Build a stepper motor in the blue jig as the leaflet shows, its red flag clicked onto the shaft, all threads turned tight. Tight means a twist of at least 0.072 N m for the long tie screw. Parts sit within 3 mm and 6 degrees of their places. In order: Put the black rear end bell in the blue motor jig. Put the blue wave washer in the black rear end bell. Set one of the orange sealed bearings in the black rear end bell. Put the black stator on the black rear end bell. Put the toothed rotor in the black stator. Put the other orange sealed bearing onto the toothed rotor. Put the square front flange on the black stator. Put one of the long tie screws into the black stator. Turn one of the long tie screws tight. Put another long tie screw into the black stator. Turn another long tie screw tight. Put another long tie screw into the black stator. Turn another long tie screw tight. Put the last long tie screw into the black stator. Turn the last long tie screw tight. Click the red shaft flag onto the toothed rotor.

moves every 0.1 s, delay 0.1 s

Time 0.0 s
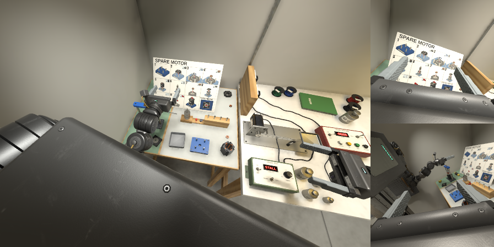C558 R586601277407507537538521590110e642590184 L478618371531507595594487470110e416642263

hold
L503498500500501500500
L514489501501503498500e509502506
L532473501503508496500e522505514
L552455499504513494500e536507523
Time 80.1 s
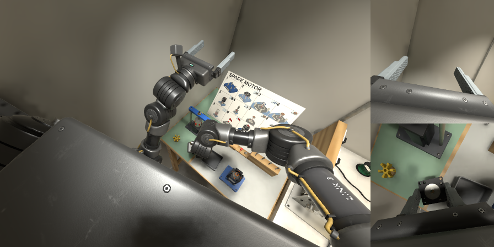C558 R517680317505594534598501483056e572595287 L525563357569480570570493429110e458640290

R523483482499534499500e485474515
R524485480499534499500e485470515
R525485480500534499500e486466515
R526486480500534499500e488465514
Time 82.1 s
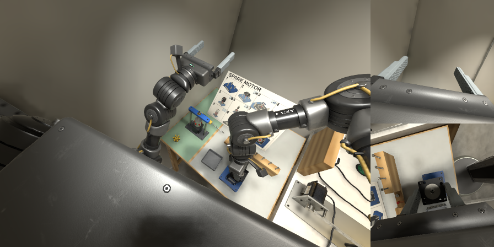C558 R560661281525594477432500427056e590559293 L525563357569480570570493429110e458640290

hold
hold
R500500500
R500500501
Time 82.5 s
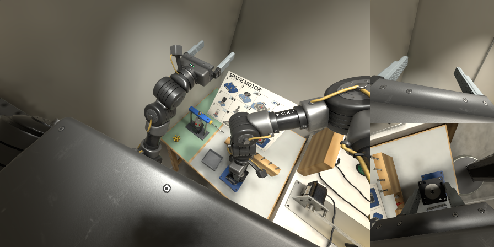C558 R560661281525594477432500427056e591559293 L525563357569479570570493429110e459640290

R500501502
R500502502
R500504501
R500505500
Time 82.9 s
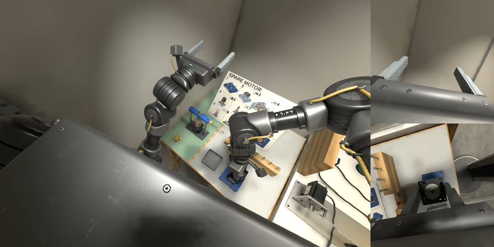C558 R560662281525594477432500427056e590560293 L525563357569480570570493429110e459640290

R500506500
R500506500
R500505500
R500505500
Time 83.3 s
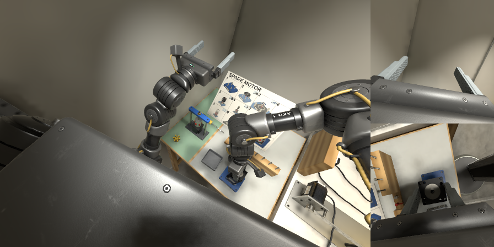C558 R560664281525594477432500427056e590562293 L525563357569480570570493429110e458640290

R500505500
R500506499
R500506499
R500506499
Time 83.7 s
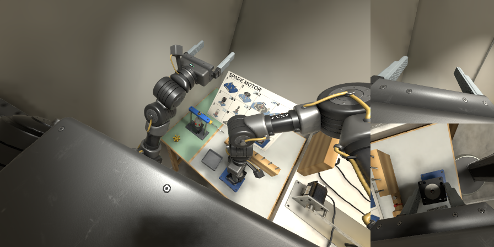C558 R560667281525594477432500427056e590563293 L525563357569480570570493429110e459640290

R499505500
R499505500
R500505500
R500506500
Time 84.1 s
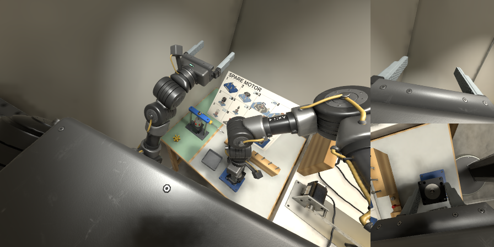C558 R560669281525594477432500427056e589565293 L525563357569480570570493429110e459640290

R500506500
R500506500
R500506500e496502501
R500507500
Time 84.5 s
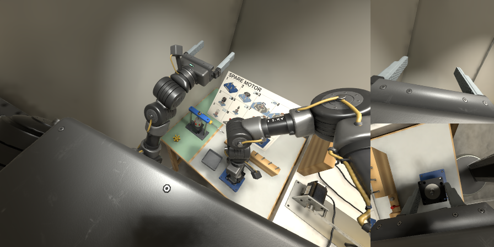C558 R560671281525594477432500426056e589567293 L525563357569479570570493429110e459640290

R500500500e502502499
hold
hold
hold
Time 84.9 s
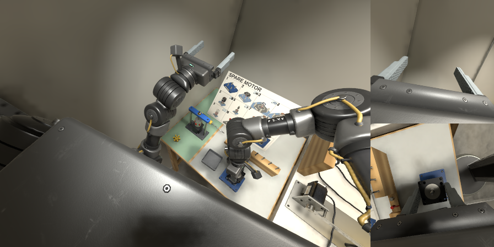C558 R560670281525594477432500426056e589567293 L525563357569480570570493429110e458640289

hold
hold
R500500500500500500510
hold
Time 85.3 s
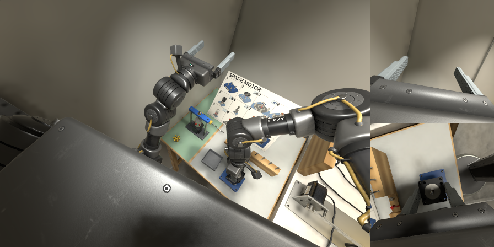C558 R560670281525594477432500427056e589567293 L525563357569480570570493429110e459640290

hold
hold
hold
hold
R500485500
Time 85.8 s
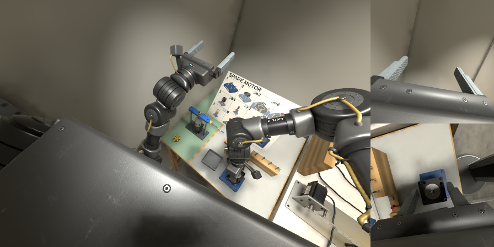C558 R560671281525594477432500426066e589567293 L525563357569480570570493429110e459640290

R501472500500497500500
R504467504501481502500
R508473507501464503492
R514481512502452504500e505474500
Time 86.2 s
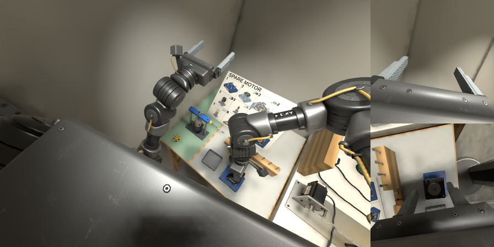C558 R561661282527595482445500417066e590560293 L525563357569480570570493429110e459640290

R518490516501447505483e513479496 Le500500500
R520496518500445506500e525484491
R520500518499445506489e534490486
R521501518499446505500e540492481
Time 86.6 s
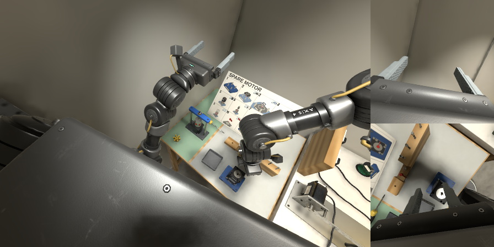C558 R569657289523597505524499403041e599550290 L525563357569479570570493429110e459640290

R520503517498447505492e544494476
R518503516497448504500
R518504516496447504492
R518505516496446503500
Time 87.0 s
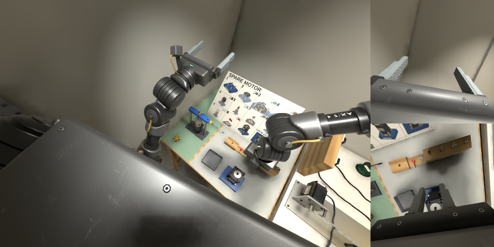C558 R577658296510599514582499443025e615549280 L525563357569480570570493429110e458640290

R519506516496445503494
R519506516495445501500e527512476
R519507516495444500500e522519479 Le501502502
R518509515495444499500e513522486
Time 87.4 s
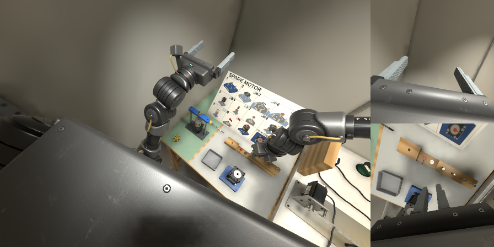C558 R584660302499600510599500514019e626552271 L525563357569480570570493429110e459640290

R519510515495444498500e502513497
R516514513496446497500e495512504
R514516511497447497500e492512507
R509517507497456497500e492516506
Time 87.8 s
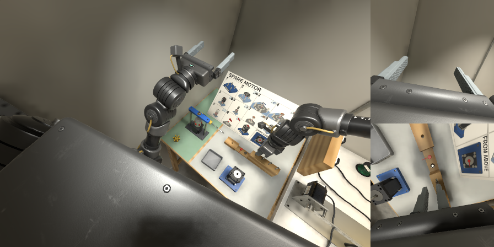C558 R590665307497600502569500572019e626557271 L525563357569480570570493429110e458640289

R506516504498468497500
R502512501500483498500
R501505500500493499500
hold
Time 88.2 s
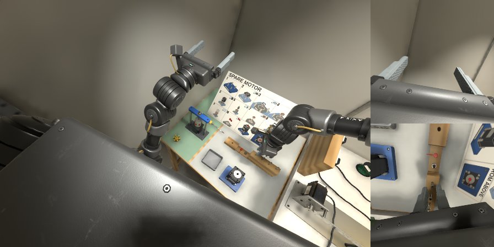C558 R593671308500600500537500593019e623562273 L525563357569480570570493429110e459640290

hold
hold
R500504501501500500500
R499509502
R499509501
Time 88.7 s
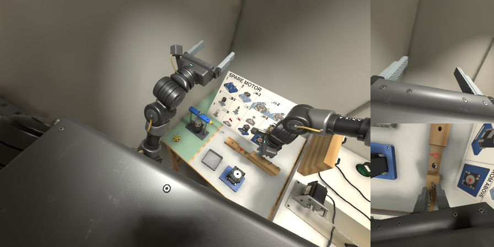C558 R593672309500600500536500593019e623563273 L525563357569480570570493429110e459640290

R499506500501501500481
hold
R500501500500500500500
hold
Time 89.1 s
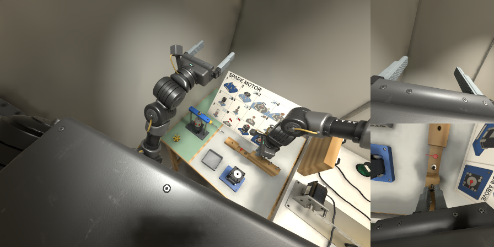C558 R592674309500600501537499593008e622564273 L525563357569480570570493429110e459640290

R500498500
R500491500
R500483500
R500477499
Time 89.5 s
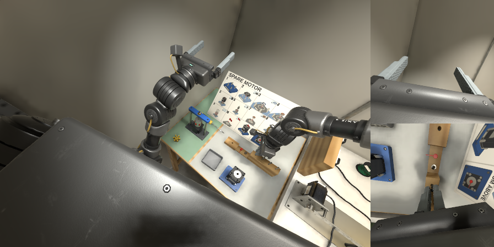C558 R593672309500600500537500593008e623562273 L525563357569480570570493429110e459640290

R500476499
R500475500
R499475500500499500500
R498475499500495500500
